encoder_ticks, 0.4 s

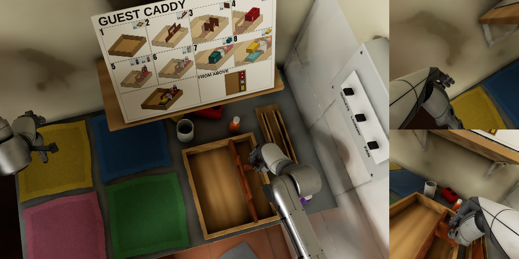R joints -28 70 21 107 82 -47 4, 436 -637 967, 6 21 -98, 100 -6 5, 0, tips 17 41 134, 26 57 136, 6 58 135, -11 57 131. L joints 112 28 -108 81 -99 54 -96, 673 -53 1100, 0 0 -100, -100 0 0, 104, tips 9 10 133, 25 -112 135, 6 -113 135, -11 -113 131. Torso joints 810. Base. Camera 229 -355 2083, 32 -12 -94, -32 -95 1
1727,2844,2284,3266,2980,1511,2098,0,17,41,134,26,57,136,6,58,135,-11,57,131,3327,2369,814,2973,919,2660,958,104,9,10,133,25,-112,135,6,-113,135,-11,-113,131,810,0,0,2048

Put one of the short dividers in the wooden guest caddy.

1731,2842,2278,3264,2977,1514,2097,0,14,70,121,21,38,127,6,53,132,-11,53,129,3327,2369,814,2973,919,2660,958,104,9,10,133,25,-112,135,6,-113,135,-11,-113,131,810,0,0,2048
